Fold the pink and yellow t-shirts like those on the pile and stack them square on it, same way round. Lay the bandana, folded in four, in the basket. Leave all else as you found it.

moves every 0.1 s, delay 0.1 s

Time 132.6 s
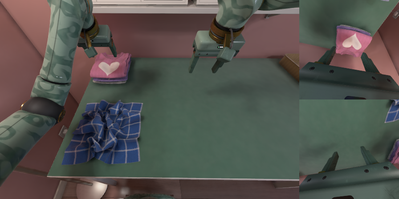C551 R548568335500598518400500500069e605500284 L458570363500590543400500500079e429572297 E500552

hold
B500499500
B499496500
B499491500
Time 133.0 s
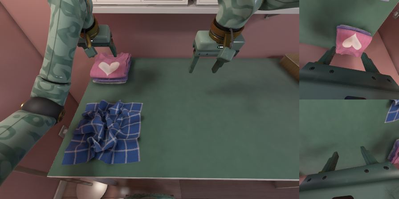C551 R548568335500598518400500500069e606500284 L458570363500590543400500500079e430572297 E500552

B498486500
B497482499
B496477499
B496472499
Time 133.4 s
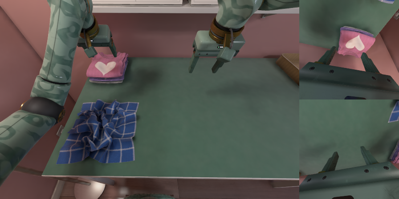C551 R548568335500598518400500500069e607499284 L458570363500590543400500500079e431572297 E500552

B495468499
B495464499
B494461499
B493457499
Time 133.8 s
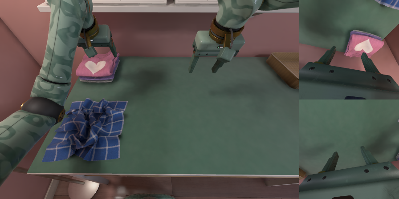C551 R548568335500598518400500500069e608500283 L458570364500590543400500500079e432572297 E500552

B493453498
B493450498
B492447499
B491445499
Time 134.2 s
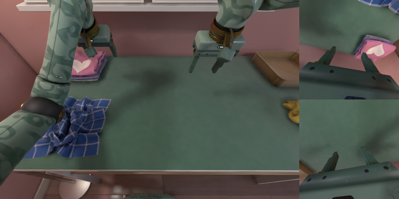C551 R548568335500598518400500500069e608500283 L458570363500590543400500500079e433572296 E500552

B491444498
B491442498
B491439498
B491438498
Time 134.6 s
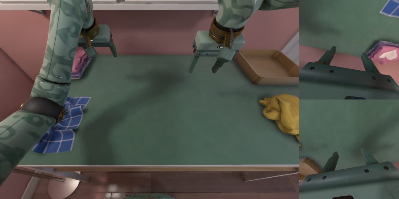C551 R548568335500598518400500500069e609500283 L458570364500590543400500500079e433572297 E500552

B490438498
B490439498
B490438498
B491438498
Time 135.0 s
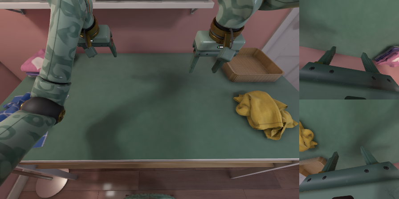C551 R548568335500598518400500500069e609500283 L458570364500590543400500500079e433572297 E500552

B491440498
B491441498
B491442499
B491444499
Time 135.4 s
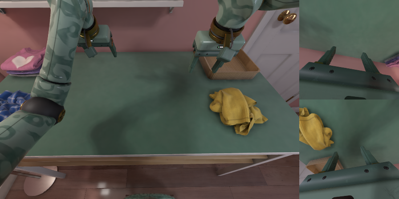C551 R548568335500598518400500500069e605500284 L458570364500590543400500500079e430572297 E500552

B492447498
B493449498
B493452499
B493456499
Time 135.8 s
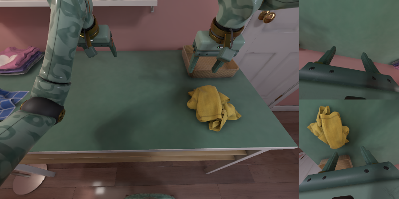C551 R548568335500598518400500500069e608500283 L458570363500590543400500500079e432572297 E500552

B493459498
B494463498
B495467499
B496472499
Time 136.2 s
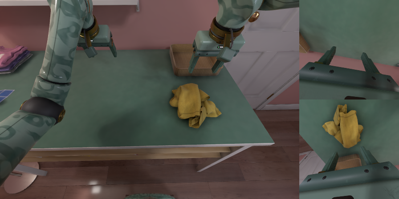C551 R548568335500598518400500500069e607500284 L457570364500590543400500500079e431572297 E500552

B496476500
B497480500
B498485499
B499490499
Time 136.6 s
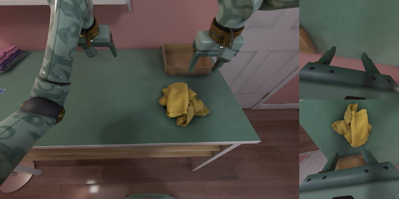C551 R548568335500598518400500500069e606500284 L458570364500590543400500500079e430572297 E500552

B499495500
hold
hold
hold
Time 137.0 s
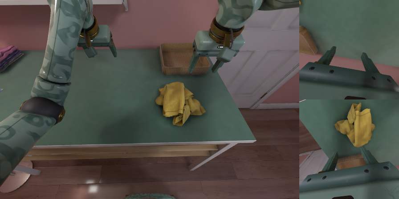C551 R548568335500598518400500500069e605500284 L458570364500590543400500500079e430572297 E500552

hold
hold
hold
R500500495499500500500 L503499494499503500497e489495500
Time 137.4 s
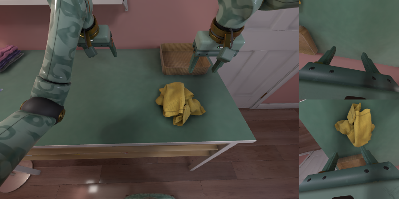C551 R548568335500598518400500500069e605500284 L458570364500590543400500500079e430572297 E500552

R500502491498499500496 L508500487497506499492e478488501
R499503486497499500500 L513500479494508499500e471482501
R499505482497499500500 L517502473492511499494e471479501
R499505481496498500500 L519503470491512498500e475479500
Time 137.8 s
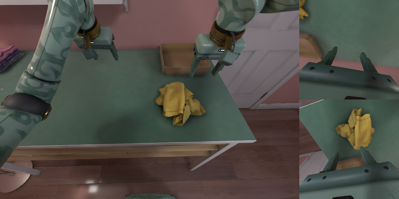C551 R547569330500599514400500499065e607500283 L463570356505593536401501511065e419565297 E500552

R499506481496498500495 L521503469491512498495e480480500
R498507481496499500500 L523503469491512498500e485480501
R498508481496499500497 L524504468491513498497e490483501
R498508482496498499500 L524505468493513498500e496490501
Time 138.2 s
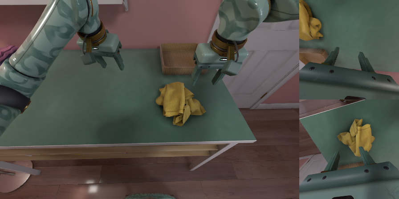C551 R547572322499600508400500497057e608501282 L472572343513596523404506529057e412557298 E500552

R498508484497497499500 L524506469494512499500e502498502
R497508485497497500500 L525508469495512499500e507503502
R497508486498497500496 L525509471495512499496e510505502
R497508486498497500500 L525510472496511499500e512507502
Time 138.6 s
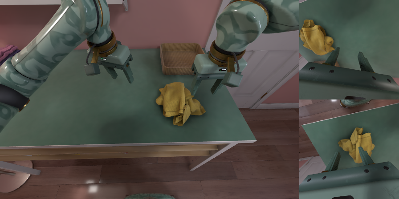C551 R546576316500600504400500492053e608502283 L483576330517598514411509544053e415557298 E500552

R496509487498497500500 L525511472496511499500e513508503
R496509488498498500500 L525511473496510500500e515509503
R496508489498498500497 L524511474496510500497
R497506490498498500500 L519509478497508500500
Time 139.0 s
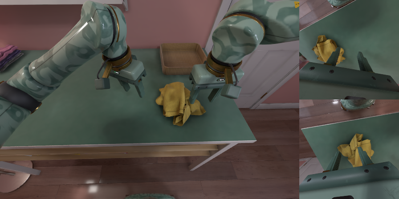C551 R544580310500600501401500489050e608503284 L493580318519598505419512557050e421561299 E500552

R498505493 L513506484498505499500
L507503492499503499500
hold
R500500499
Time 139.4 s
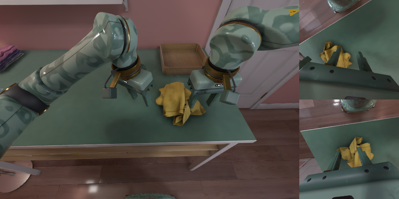C551 R544582309500600500401500488050e608504284 L497582314520598503422514561050e423562300 E500552

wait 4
L501499499
hold
hold
L500500500
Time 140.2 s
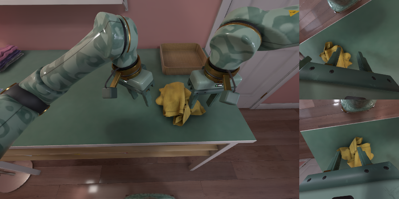C551 R544582309500600500401500488050e608504284 L497582314520598503422514561050e423562300 E500552

hold
R502499500500499500500 L502501500500499501500
R504499500 L506503500499496501500
R507499501500499500500 L512506501499493501496
R509500501500498500500 L516508501499491502500
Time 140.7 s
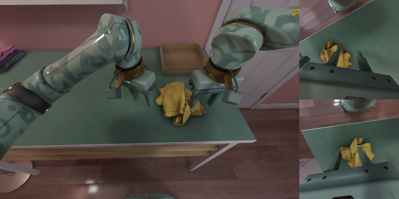C551 R545581309500600500401500486050e609504283 L500584315518598503418514556049e426562300 E500552

R511500502 L519510502498490503496e521502503
R512499502500498500500 L520511502498489503500
R512499502500498500500 L520512501498488503497
R512499502500498500500 L519511501498487503500
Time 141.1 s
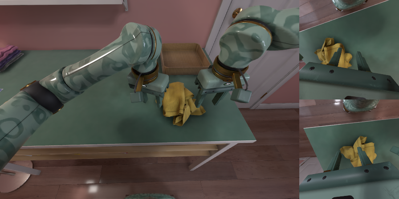C551 R550582310499600500401499483050e613505281 L508589316513599502410511542042e435562302 E500552

R512500502500498499500 L518510502498486503500
R512500502500498499500 L516510502498486503500
R511499502500497500500 L513510501498486503495e516500500
R510499502 L510509500498486503500e514501500
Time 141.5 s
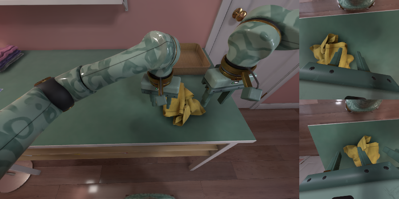C551 R555582311500600500402500480050e616506278 L515594316507600500403507521037e443561303 E500552

R512500502500498500500 L509509500498488502500
R516500504500497499500 L508512501499491501500
R520499504500497499500 L506515501500493500500
R521499504500497500500 L505518499500494500500
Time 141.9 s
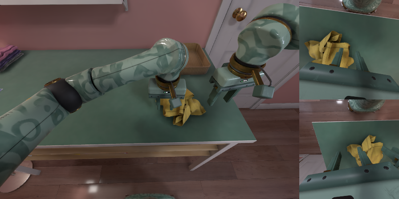C551 R562581313500600500403500476050e620507274 L519599317505600499400505506037e447562302 E500552

R519499504500497500500 L502520499
R515499504500497500500 L501522500
R511500503 L499520500501500499500e500519491
R507500501500499499500 L499516499
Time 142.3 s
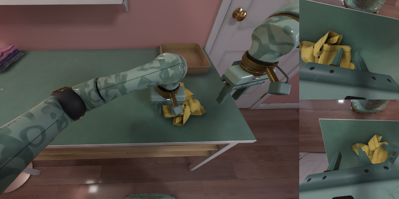C551 R569582315500600500404499472050e623508270 L519609317505600500400505503037e448569299 E500552

R504499500 L500510499
L500504500
hold
hold
hold
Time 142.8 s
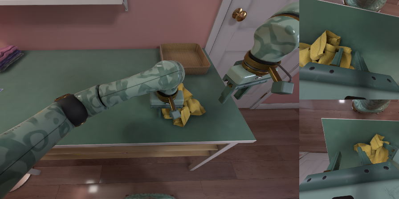C551 R570582315500600500404500472050e624508270 L519611317505600500400505503037e448572298 E500552

L500500499500500501487
hold
L500500500
hold
hold
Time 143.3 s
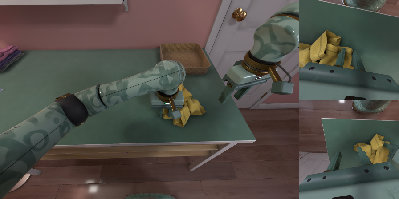C551 R570582315500600500404500472050e624508270 L519611317505600500400505503024e448571298 E500552

L500500500500500500490
hold
L499500499500500500497
hold
